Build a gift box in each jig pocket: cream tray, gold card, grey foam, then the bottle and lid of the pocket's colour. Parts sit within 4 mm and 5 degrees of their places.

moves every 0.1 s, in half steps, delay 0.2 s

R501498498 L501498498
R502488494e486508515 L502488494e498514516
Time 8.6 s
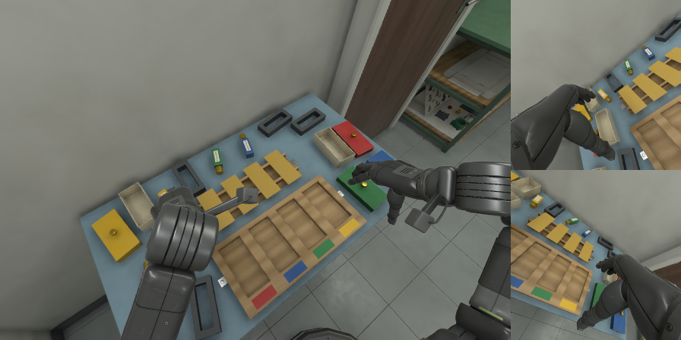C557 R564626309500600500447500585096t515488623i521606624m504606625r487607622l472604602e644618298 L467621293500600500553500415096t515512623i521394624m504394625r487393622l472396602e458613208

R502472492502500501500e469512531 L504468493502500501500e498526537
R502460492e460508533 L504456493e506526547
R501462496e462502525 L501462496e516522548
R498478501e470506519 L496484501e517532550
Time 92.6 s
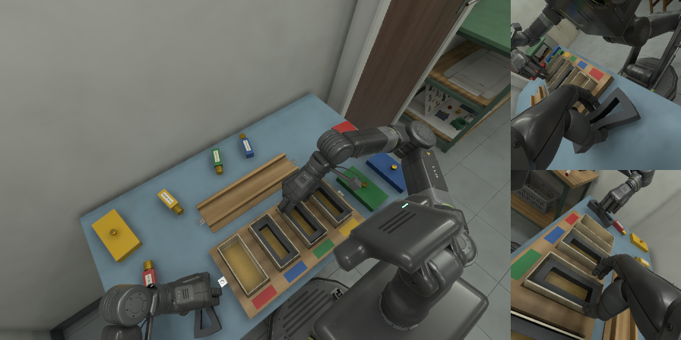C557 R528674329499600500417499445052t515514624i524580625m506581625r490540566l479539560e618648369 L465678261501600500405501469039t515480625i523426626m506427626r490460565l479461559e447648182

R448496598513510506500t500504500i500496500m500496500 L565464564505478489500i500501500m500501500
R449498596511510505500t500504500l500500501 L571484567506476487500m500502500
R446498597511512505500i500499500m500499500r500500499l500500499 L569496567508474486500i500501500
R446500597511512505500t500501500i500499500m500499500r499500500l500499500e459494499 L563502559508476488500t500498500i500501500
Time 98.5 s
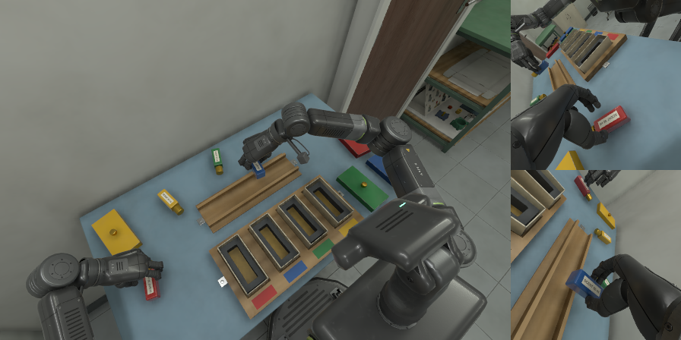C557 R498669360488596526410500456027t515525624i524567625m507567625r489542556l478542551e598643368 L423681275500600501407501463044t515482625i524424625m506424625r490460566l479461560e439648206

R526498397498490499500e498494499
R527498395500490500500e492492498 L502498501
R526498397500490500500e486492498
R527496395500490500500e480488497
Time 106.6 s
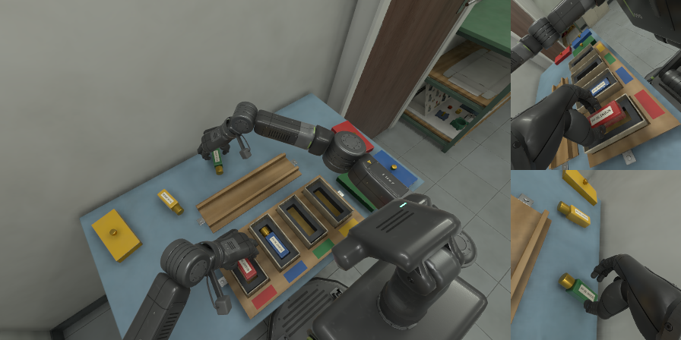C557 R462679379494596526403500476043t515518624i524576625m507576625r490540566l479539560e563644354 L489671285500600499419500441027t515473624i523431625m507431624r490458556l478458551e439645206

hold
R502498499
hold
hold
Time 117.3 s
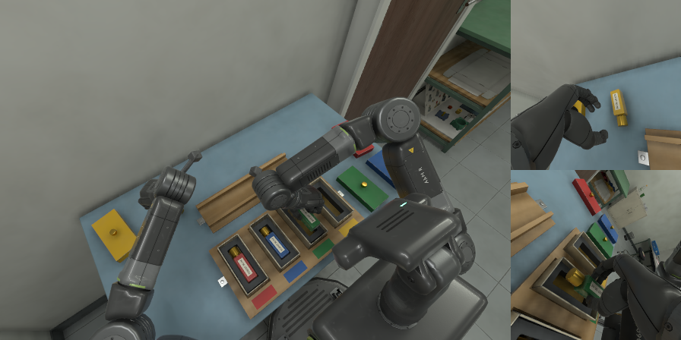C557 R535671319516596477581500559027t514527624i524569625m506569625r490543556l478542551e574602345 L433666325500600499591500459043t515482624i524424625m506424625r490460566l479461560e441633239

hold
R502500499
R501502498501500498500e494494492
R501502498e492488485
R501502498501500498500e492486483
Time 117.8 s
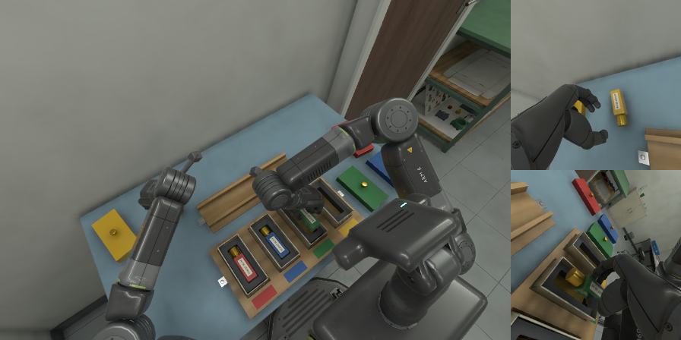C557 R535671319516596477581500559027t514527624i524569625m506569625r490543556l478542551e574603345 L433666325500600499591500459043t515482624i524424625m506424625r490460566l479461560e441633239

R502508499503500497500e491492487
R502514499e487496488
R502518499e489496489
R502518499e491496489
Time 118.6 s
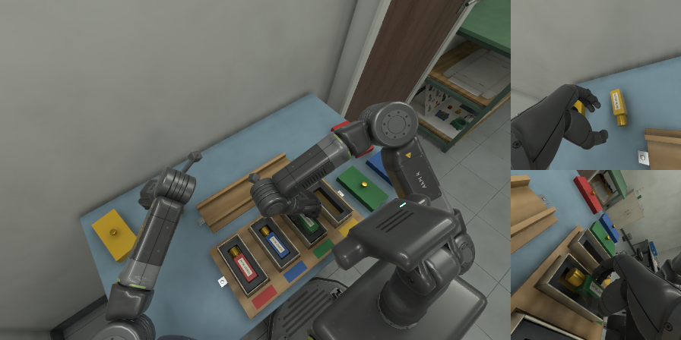C557 R534677319519596479581497559027t514527624i524569625m506569625r490543556l478542551e570600340 L433666325500600499591500459043t515482624i524424625m506424625r490460566l479461560e441633239

Rt500499500i500502500m500501500
Rt500499500i500502500m500502500
Rt500499500i500502500m500502500
hold
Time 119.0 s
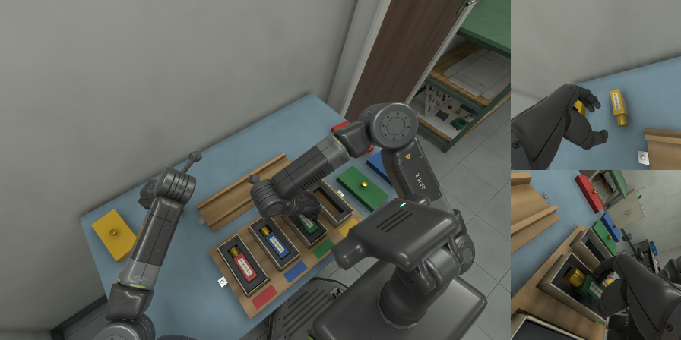C557 R534678319519596479581497558031t514525624i524570625m506570625r490543556l478542551e570599339 L433666325500600499591500459043t515482624i524424625m506424625r490460566l479461560e441633239

Rt500497500r500498503l500499504
Rr500499503l500499503
Rr500498507l501498505
Rr500500504l500500503
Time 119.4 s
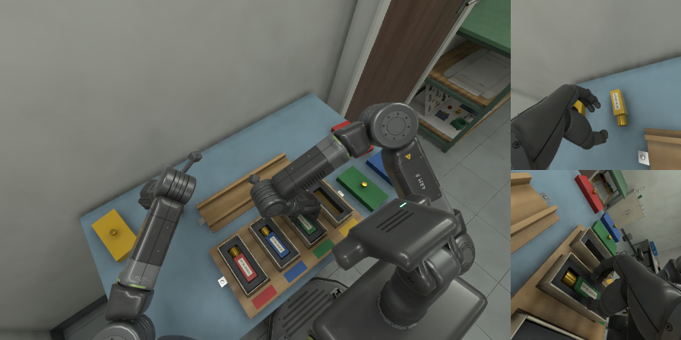C557 R534678319519596479581497559034t514523624i524572625m507572625r490543557l478541551e570599339 L433666325500600499591500459043t515482624i524424625m506424625r490460566l479461560e441633239

Rr500500502l500501503
Rr500500502l500500502
hold
Rr500500502
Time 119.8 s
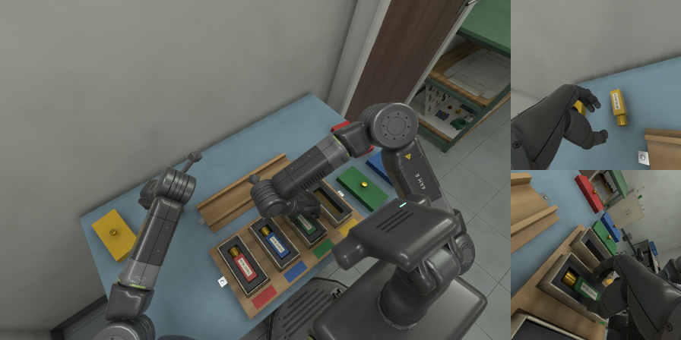C557 R534678319519596479581497559035t514522624i524572625m507572625r490541562l478540556e570599339 L433666325500600499591500459043t515482624i524424625m506424625r490460566l479461560e441633239

Rr500500502l501500501
hold
R504498499500498500500r500499501 L502498501500498500500
R505490504500496500500r500499501l500499501 L502498501502496501500
R506482508500494500500t501501500i500499500m500499500 L501496502502492501500
R509480521501486502500i500501500m500500501 L499496504502484499500
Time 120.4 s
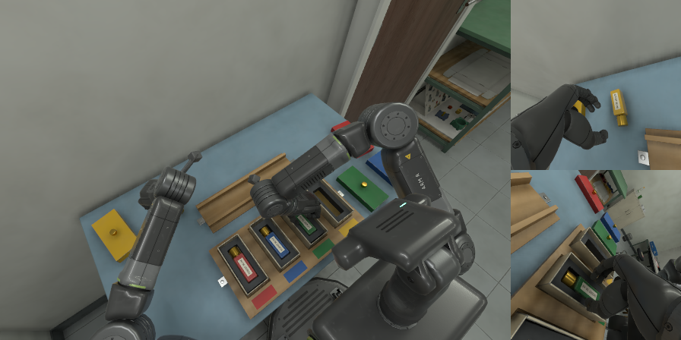C557 R534678319519596479581497559035t514522624i524572625m507572625r490541566l479540559e570599339 L433666325500600499591500460043t515482624i524424625m506424625r490460566l479461560e441633239

R513482535501476502500t501506500i500498500m500497500r500500499l500500499 L498496508502474499500
R518488547501468502500t500503500i500497500m500497500r499500500l501500500 L497498512502468499500e511492534
R521494551503464503500t500504500i500498500m500497499r500500499 L496498513504464501500e513490535
R523496552503464503500t500499500m500499500r500500501l500500501 L495496511504462501500
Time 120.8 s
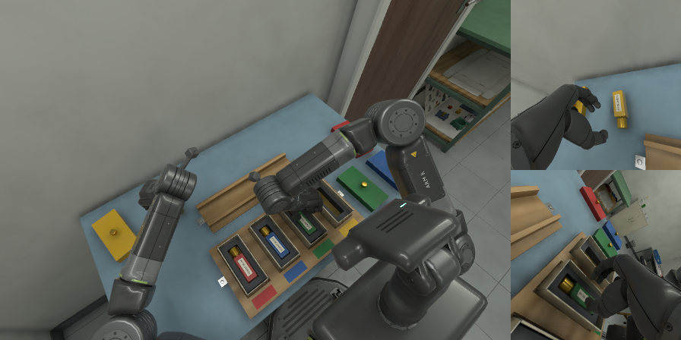C557 R536675323520596481574497567033t515523624i524572625m506571625r490540566l478539559e573598340 L432666326501600501596500471043t515482624i524424625m506424625r490460566l479461560e441633242

R524498550503464503500t500501500m500499500r500501500 L495498511504462499500
R526498549503462505500t501507498i499496499m500496499r500501498l500500499 L495498511504462499500
R527498547503462505500t500499500i500501500m499500500r500500499l501500500 L495498511504462501500e518488538
R529498545503462505500t500505499i500498500m500498499l501500499 L495496511504462501500e523472537
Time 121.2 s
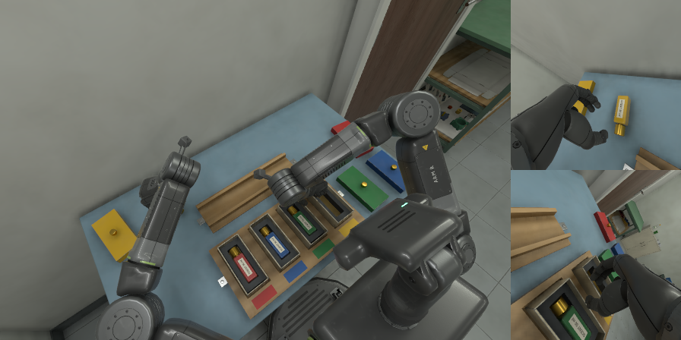C557 R540674335522597489554497584028t515526624i524570625m506569625r490540566l478539560e582597345 L430666329500600504600500497043t515482624i524424625m506424625r490460566l479461560e444632249

R530498543501462504500t499496501i500500501m500502501r500500501l500500501 L497496512504462501500e527464537
R532498542501462504500r500500501 L497496512504462501500e528472535
R534498541501462504500 L495500511503464503500e527482537
R535498537501464504500 L495504509503466503500e527484537
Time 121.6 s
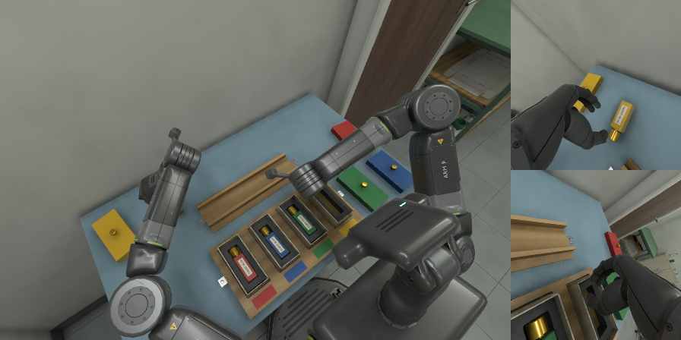C557 R545674345521598496529498596023t515529623i524568625m506567624r490540565l479539559e596598350 L429666332499600507597500525043t515482624i524424625m506424625r490460566l479461560e448627256

R536498535501464504500 L495506509503466503500e529488539
R537498531501462504500 L495508509504466501500e527498538
R540498530501462504500 L497514510504470501500e525504538
R542498528499464504500e604560514 L495520509503472503500e523506537
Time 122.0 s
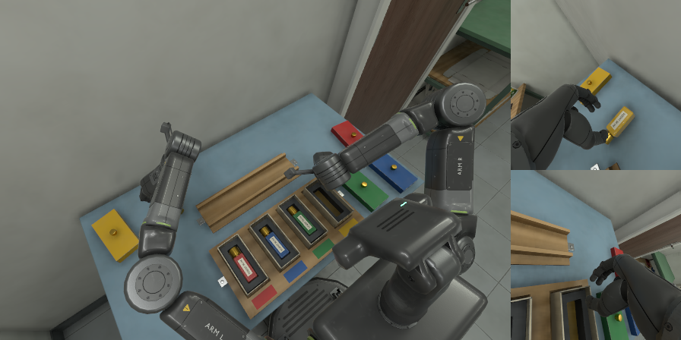C557 R552674354519598501501498600027t515526624i523568625m506568625r490540566l478539560e613601354 L427667334495600508587500550043t515482624i524424625m506424625r490460566l479461560e454623264

R542496528499464504500 L496524507503472503500e522514533
R543498524499462504500 L496538505501476502500e517526536
R544498522499462504500e608584486 L496548505502480501500e515534529
R546498521499462504500 L498544501502486501500e507530521
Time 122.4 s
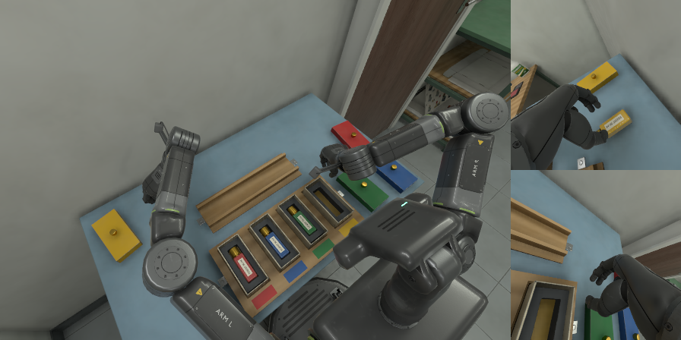C557 R560674361515599505474499597027t515526624i523568625m506568625r490540566l478539560e635612356 L426671337492599509574500567043t515482624i524424625m506424625r490460566l479461560e458625271

R550498520499462504500 L498534499e503520513
R550496516499462504500 L501516498e501512504
R551498512497462503500 L501504496e501506504
R553498512497462503500 L499498496
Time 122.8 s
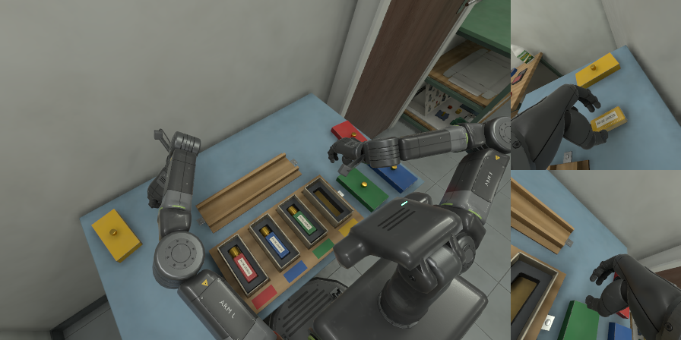C557 R570674366510599507448499586027t515526624i523568625m506568625r490540566l478539560e657629351 L425681338490599509566500575043t515482624i524424625m506424625r490460566l479461560e460630275

R555498513498462501500
R556498509498462501500
R556498507498462501500
R557498503498462501500
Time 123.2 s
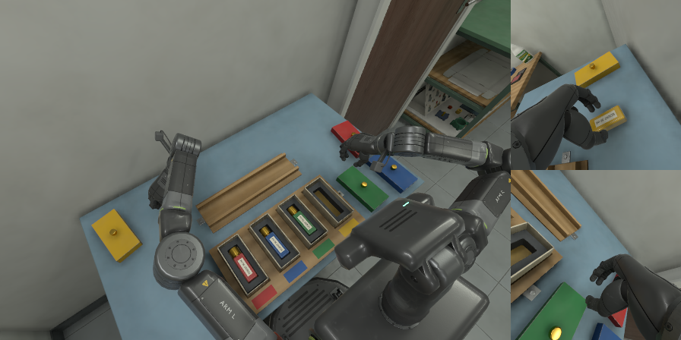C557 R581674369505600507427499568027t515526624i523568625m506568625r490540566l478539560e672645340 L425681338490599509566500575043t515482624i524424625m506424625r490460566l479461560e460630275

R559496504496462501500
R562496501496460501500
R563498499496462501500
R563498497496462499500e511518474
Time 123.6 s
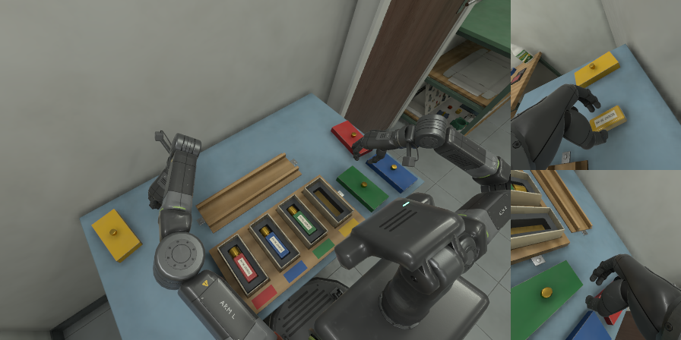C557 R593674371502600505411499546027t515526624i523568625m506568625r490540566l478539560e679658330 L425682338490599509566500575043t515482624i524424625m506424625r490460566l479461560e460630275

R566498495496462499500e511508476
R566498493498462499500e510504478
R566500493498462499500e507510483
R560506492496466499500
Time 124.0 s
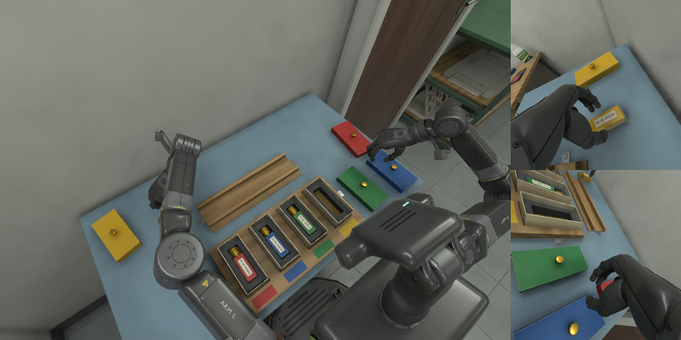C557 R607675371500600502402499520027t515526624i523568625m506568625r490540566l478539560e682663323 L425682338490599509566500575043t515482624i524424625m506424625r490460566l479461560e460630275

R550512493496472499500
R533520493499480498500
R518522495499490498500
R507514498
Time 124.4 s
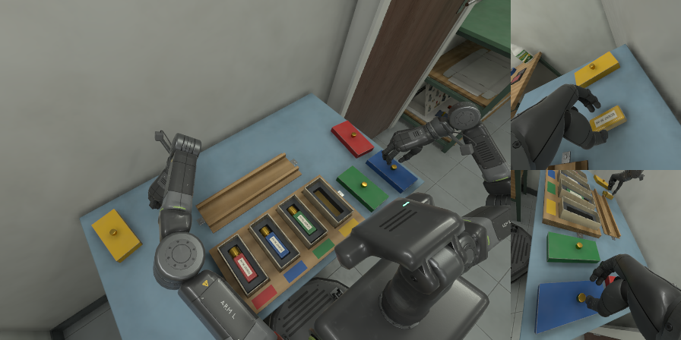C557 R619676370499600500400499495027t515526624i523568625m506568625r490540566l478539560e683665320 L425681338490599509566500575043t515482624i524424625m506424625r490460566l479461560e460630275

R501504498500498500500
R499498498
hold
hold
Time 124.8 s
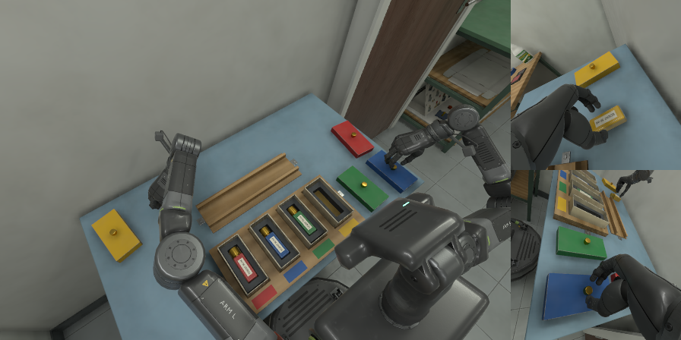C557 R622680370500600500400500490027t515526624i523568625m506568625r490540566l478539560e683666319 L425682338490599509566500575043t515482624i524424625m506424625r490460566l479461560e460630275

hold
R499496498
R497496497 L497498495
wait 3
L501506496
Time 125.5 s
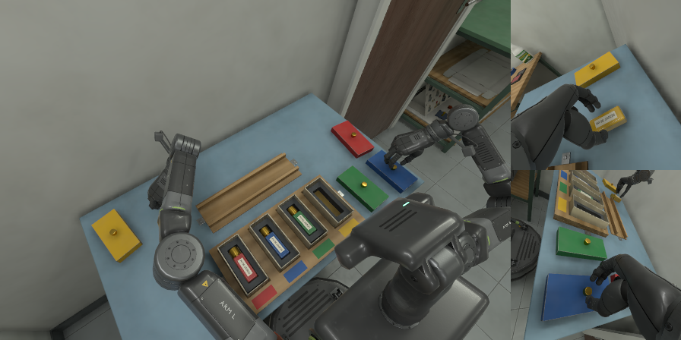C557 R621680370500600500401500490027t515526624i523568625m506568625r490540566l478539560e683665319 L425682338490599509566500575043t515482624i524424625m506424625r490460566l479461560e459630274

L504514495
L502522494502500501500
L499522496t500497500i500502500m500502500
L501518498t500491500i500508500m500508500
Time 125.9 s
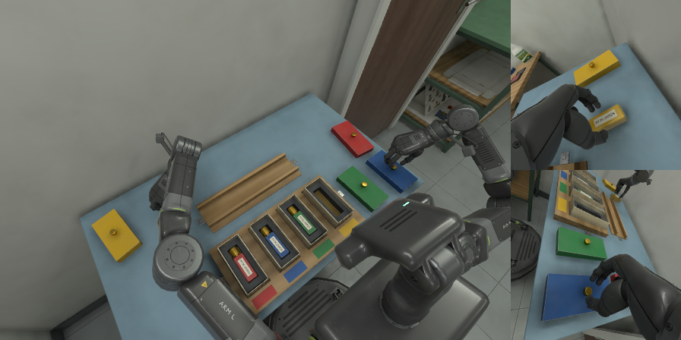C557 R621680370500600500401500490027t515526624i523568625m506568625r490540566l478539560e683665319 L426684337490599509566500575043t515482624i524424625m506424625r490460566l479461560e459631274

L501512498t500489500i500511500m500511500
L501506498t500497499i500501500m500501500l500500499
Lt501492498i499502499m500501499r500500498l500500498
Lt501485496i499504499m500504498r500500497l500500497
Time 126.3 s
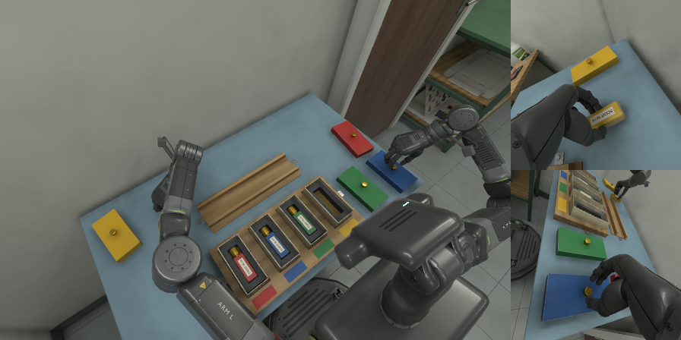C557 R621680370500600500401500490027t515526624i523568625m506568625r490540566l478539560e683665319 L426687337490599510566500575029t515476625i524432625m506432625r490460566l479461560e458633274

Lt501485496i499507498m500507498l501500497
L499496498i499508499m499508498r500500497
L499486498t501486497i499509498r500500497l501499497
L501470498500502500500
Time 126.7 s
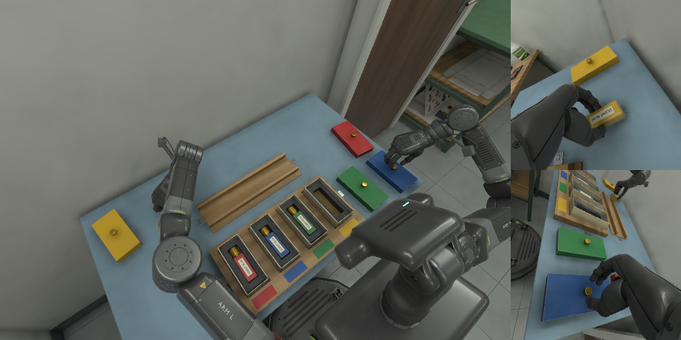C557 R621680370500600500401500490027t515526624i523568625m506568625r490540566l478539560e683665319 L426688337490599510566500575027t515473624i523431625m507430625r490460563l479461557e458633274

L511446497500508500500r500500497l500500498
L522426496500514500500t501485496i500507498m500507498l500500498
L533428494500524500500r499499497l500500498e500448479
L543444495500534500500e500440471
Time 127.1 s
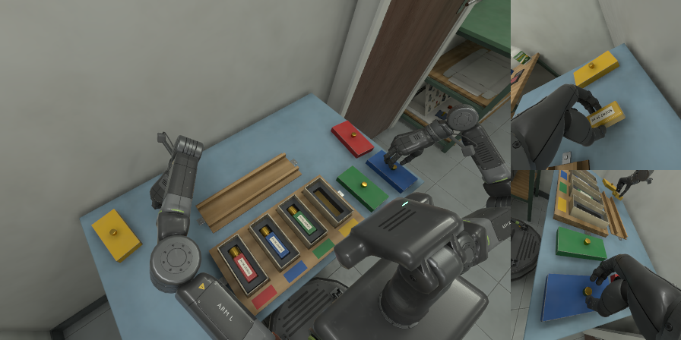C557 R621680370500600500401500490027t515526624i523568625m506568625r490540566l478539560e683665319 L427680337490599510569500572027t515474624i523431625m506431625r491460560l479461554e458631273

L551464495500538500500e496450468
L553478496500538500500r500499499l500499499e492470469
L551488495500538500500e491480473
L553492496501540498500
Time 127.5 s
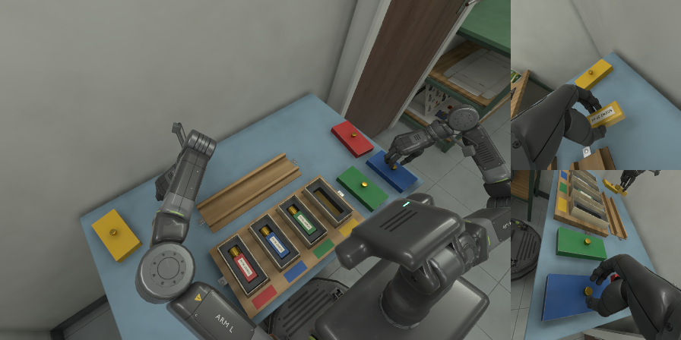C557 R621680370500600500401500490027t515526624i523568625m506568625r490540566l478539560e683665319 L437670337492599512585500553027t515473624i524431625m506431625r490459558l479460552e458619267

L554496494501540498500r500499499l500499499
L553496496500540500500
L553496496500540500500
L553498496500538500500
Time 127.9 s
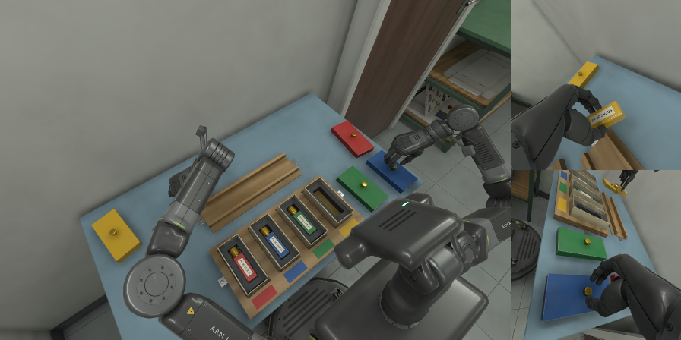C557 R621680370500600500401500490027t515526624i523568625m506568625r490540566l478539560e683666319 L448669337496599514596500527027t515473624i524431625m506431625r490458557l478459551e455616261

L553498496501538498500
L553498496501538498500e494494484
L551496495500540500500e498488485
L553496496500540500500e495494486
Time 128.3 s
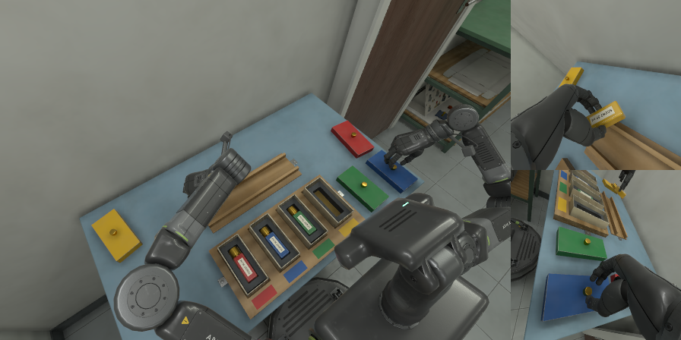C557 R621680370500600500401500490027t515526624i523568625m506568625r490540566l478539560e683666319 L460669337500599514600500499027t515473624i524431625m506431625r490458556l478459551e453615257

L553498496501540498500e492508492
L551500495501538498500e489514493
L551498497500538500500
L553496496500540500500
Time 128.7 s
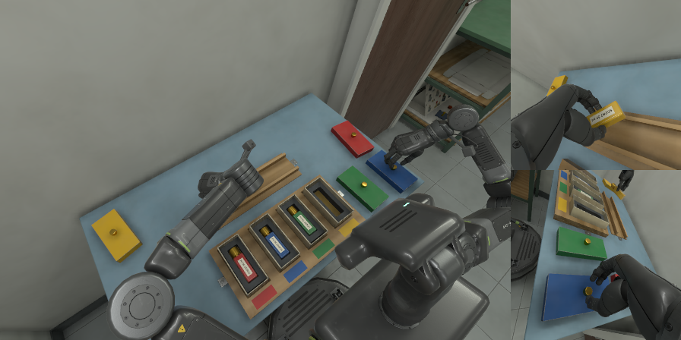C557 R621680370500600500401500490027t515526624i523568625m506568625r490540566l478539560e683666319 L471669336505599513595500470027t515473624i524431625m506431625r490458556l478459551e452614254

L555498496500540500500
L553498496501540498500
L553496496501538498500
L553498496500538500500e501500502
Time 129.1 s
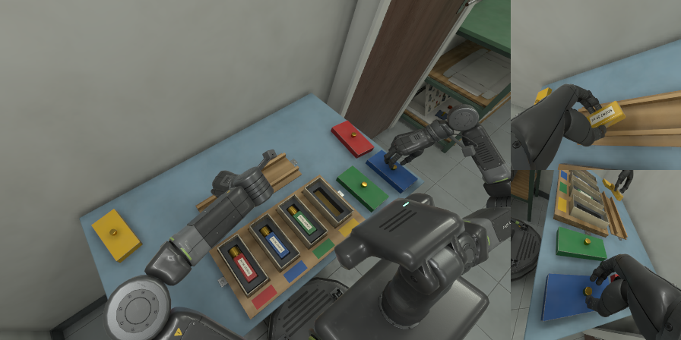C557 R621680370500600500401500490027t515526624i523568625m506568625r490540566l478539560e683666319 L483669336508599511583500444027t515473624i524431625m506431625r490458556l478459551e451616253

L553498496500540500500e501500502
L551496495501540498500e501502502
L553498496501540498500
L552498498501538498500
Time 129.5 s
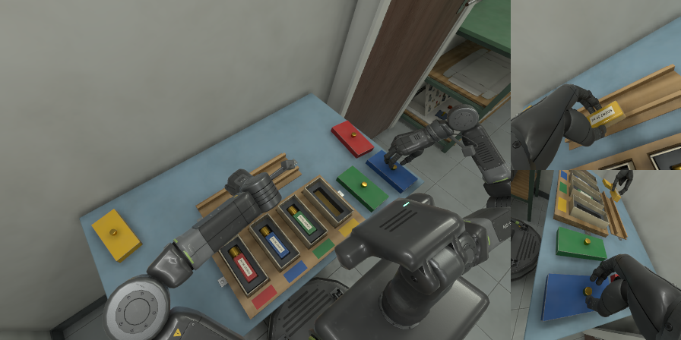C557 R621680370500600500401500490027t515526624i523568625m506568625r490540566l478539560e683665319 L494669336511599508563500422027t515473624i524431625m506431625r490458556l478459551e451616253

L552498498500538500500
L553496496502540501500
L553496496502540501500
L553498496501538498500
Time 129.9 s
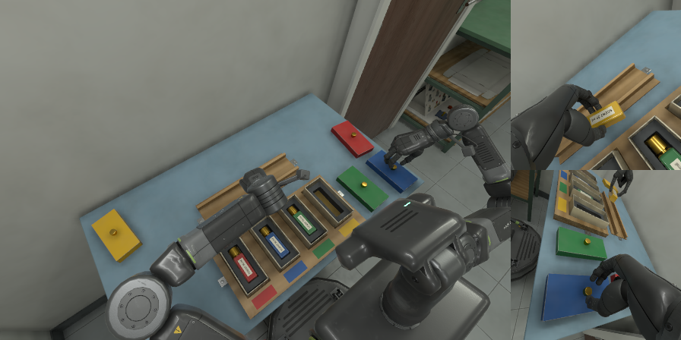C557 R621680370500600500401500490027t515526624i523568625m506568625r490540566l478539560e683665319 L506669336513599505538499408027t515473624i524431625m506431625r490458556l478459551e451618255

L553498496501538498500e507504519
L552498498500540500500
L552496498500540500500
L555496496501538498500
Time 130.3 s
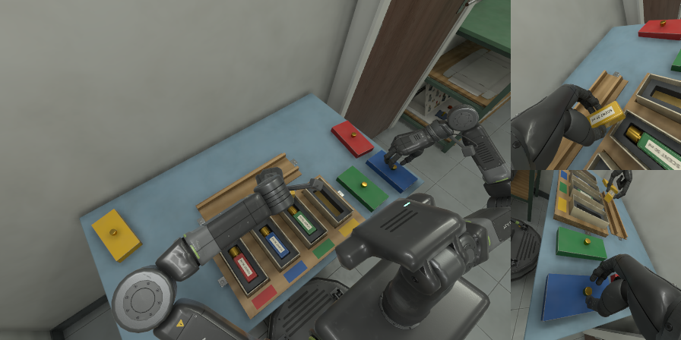C557 R621680370500600500401500490027t515526624i523568625m506568625r490540566l478539560e683665319 L517669336514599501510500401027t515473624i524431625m506431625r490458556l478459551e452620258

L553498496501538498500
L553498496500540500500
L552496498500540500500
L553498496501538498500
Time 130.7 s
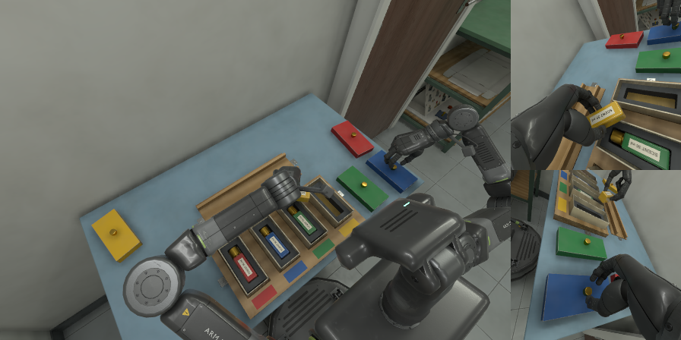C557 R621680370500600500401500490027t515526624i523568625m506568625r490540566l478539560e683665319 L529669336514599497481500402027t515473624i524431625m506431625r490458556l478459551e454622263

L555498496501538498500e521514535
L553498496500538500500e525510536
L552496498502538501500e527512537
L551498497501538498500
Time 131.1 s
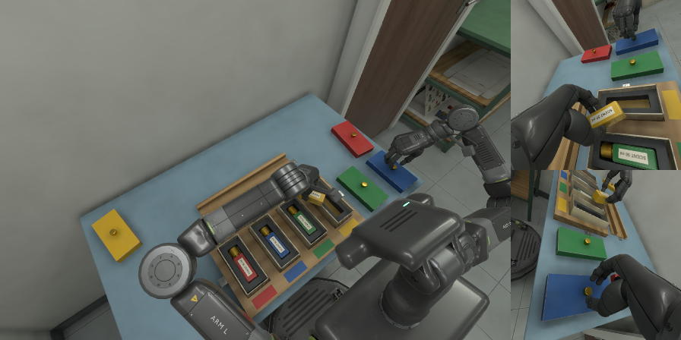C557 R621680370500600500401500490027t515526624i523568625m506568625r490540566l478539560e683665319 L540669335513599493454499411027t515473624i524431625m506431625r490458556l478459551e457625270

L547498496501536498500
L541500495500530500500
L526498497500518500500
hold
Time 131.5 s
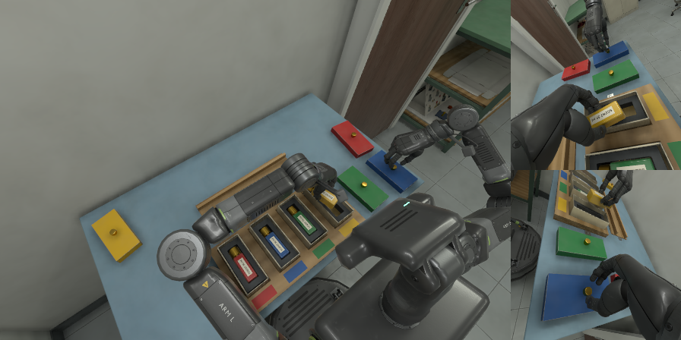C557 R621680370500600500401500490027t515526624i523568625m506568625r490540566l478539560e683665319 L551669335510599490432500427027t515473624i524431625m506431625r490458556l478459551e463629278

L499498496
hold
L501498498500502500500
L515500498500512500500
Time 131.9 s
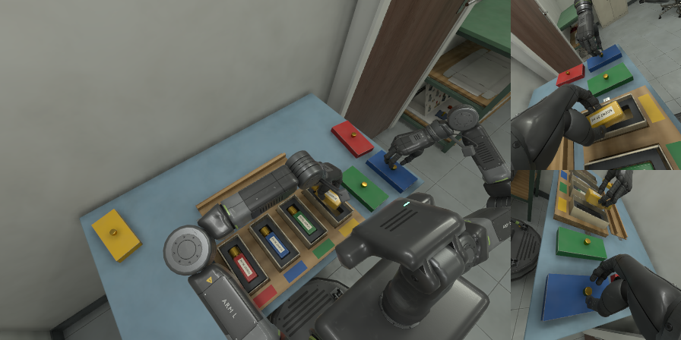C557 R621680370500600500401500490027t515526624i523568625m506568625r490540566l478539560e683665319 L553669335510599489428500430027t515473624i524431625m506431625r490458556l478459551e465630280

L528502497500520500500
L528504497502518501500
L518504497502512501500
L509502496
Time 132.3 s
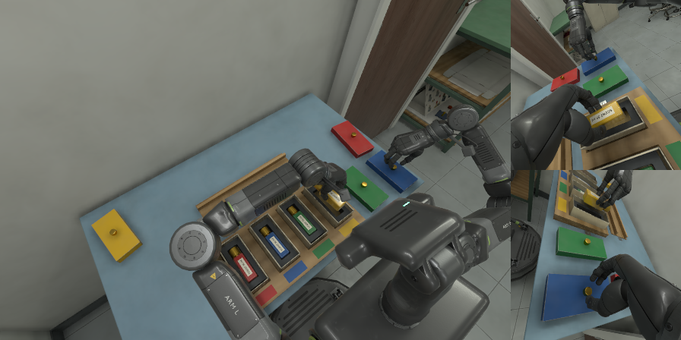C557 R621680370500600500401500490027t515526624i523568625m506568625r490540566l478539560e683665319 L556670335509599488422499437027t515473624i524431625m506431625r490458556l478459551e467632283

L503500497501502498500
hold
L499496498500500500500
L499496498
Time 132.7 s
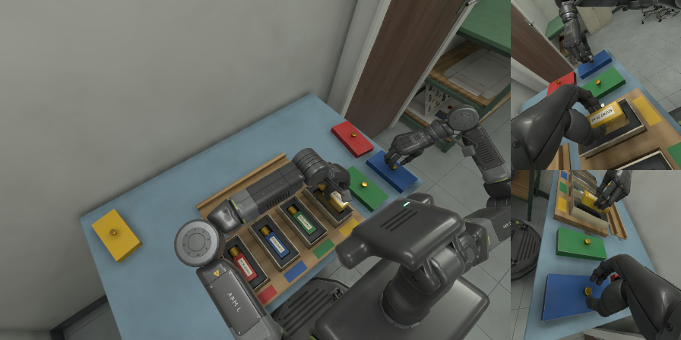C557 R621680370500600500401500490027t515526624i523568625m506568625r490540566l478539560e683665319 L558671335509599488420500441027t515473624i524431625m506431625r490458556l478459551e469634285

hold
R501504498501502498500 L499502498
R501510498 L497504497
R501516498 L497510497501500502500
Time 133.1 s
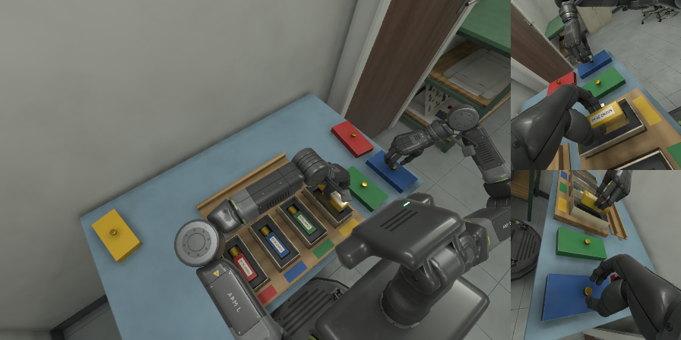C557 R621680370500600500401500490027t515526624i523568625m506568625r490540566l478539560e683665319 L558671335508599488420500441027t515473624i524431625m506431625r490458556l478459551e469634285

R501520498t500502500i500497500m500497500 L497514497
R501518498t500504500i500495500m500495500 L499520498e498504499
R499512498i500495500m500495500 L499522498
Rt500503501i500495500m500495500 L499520498
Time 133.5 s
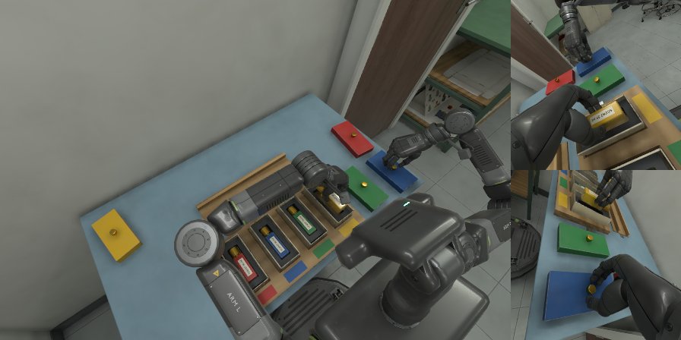C557 R622684370501600500400501491025t515527624i523566626m506567625r490540566l478539560e684666318 L558674335507599489420499441027t515473624i524431625m506431625r490458556l478459551e469635285

Rt500503501i500495500m500495500 L499516498
Rt500504500i500494500m500495500 L498508499
Rt500506500i500494500m500495500 L498502501
Rt500502500i500500499m500494500
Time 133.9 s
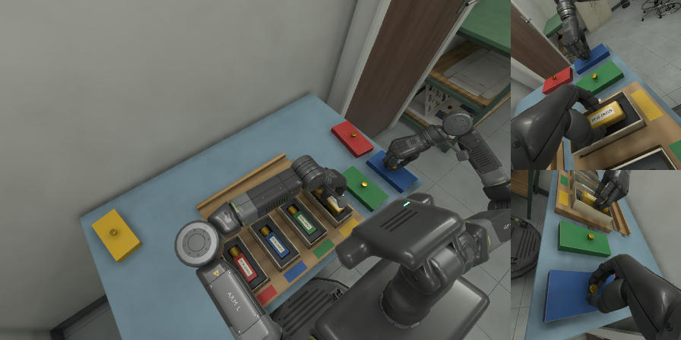C557 R621685370501600500400501491015t515530625i523560626m506560625r490540566l478539560e684666317 L558679335507599489420499441027t515473624i524431625m506431625r490458556l478459551e468636285

Rt501506499i500497499m500498499 L501498496t500489497i499506499m500506498r500499500
Rt501513496i499494498m500496497r500500498l501500498 Lt500496499i500502499m500502499
Rt501515495i499492498m500495497r500500497 Lt500501500i500499500m500499500r500501500
Rm499494497r500500497l501500497 Lt500501500i500498500r500501500
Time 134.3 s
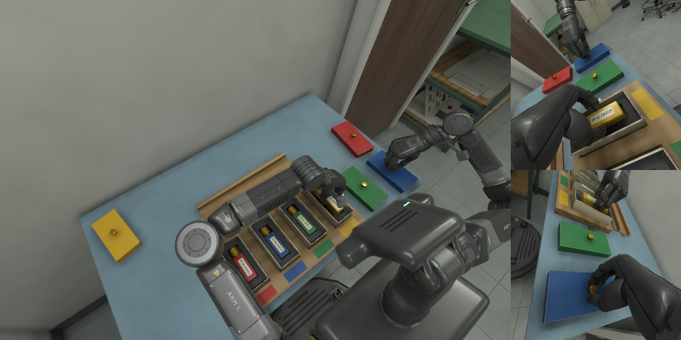C557 R622685370501600500400501491012t515531625i524559626m506558626r490540566l478539560e684666317 L558679335507599489420499441028t515474624i524431625m506431625r490458556l478459551e468637285

Rr500500497l501500497 Lt500501500i500498500m500498500
Rr500500497 Lt500502500i500498500m500498500
Rr500500497l500500498
Rr500500497l500500498 Lt500502500r500500503l500501501
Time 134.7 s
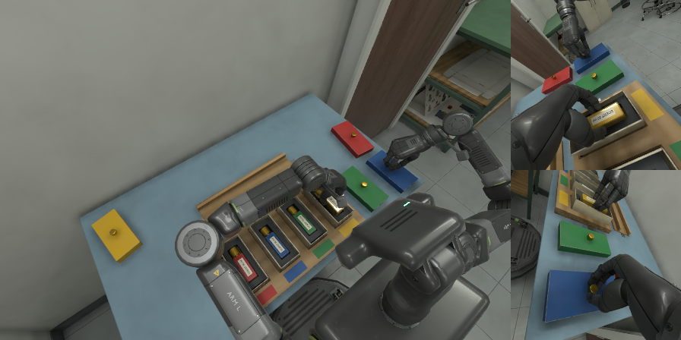C557 R622685370501600500400501491011t515532625i524558626m506558625r490540562l479539556e684666317 L558679335507599489420499441032t515476624i524429625m506429625r490458556l478459551e468637285

Lt500502500r500501504l500502505
Rr500501497l500501498 Ll500501504
Lr500501506l500501503
Ll501502503
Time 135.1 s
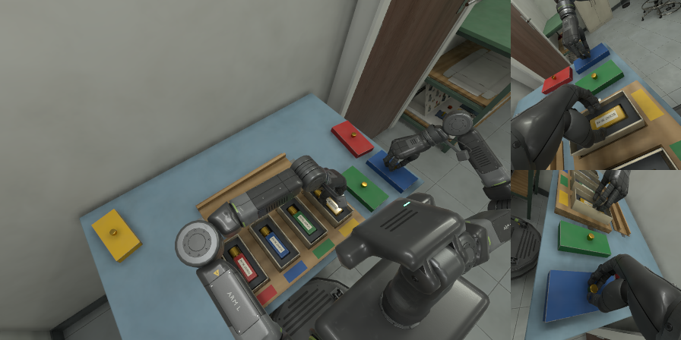C557 R622685370501600500400501491011t515532625i524558626m506558625r490540559l479539554e684666317 L558679335507599489420499441035t515478624i524428625m506428625r490459559l478460554e468637285

Rt502513496r499501499l500501499 Lr500500504
R501496498t502511497m500495498 L499496498l501501502
R499486498t501509497i498494498m500496498r500501499l500501499 L495486496r500500501
R499470496t501508498i498495498m500497499r500501499e494500513 L487476494500496500500t500498500i500501500m500502500l500499502
